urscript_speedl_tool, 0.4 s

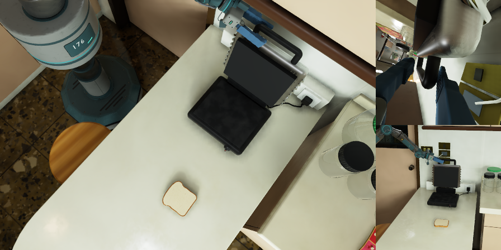R 278 801 572, 87 35 -35, 35 6 93, 52. Camera 1163, 2 96 28, 100 -2 0

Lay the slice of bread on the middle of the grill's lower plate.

speedl(in_tool([-0.001, 0.006, -0.004, 0.00, 0.00, 0.01]), a=5)
rq_move(107)
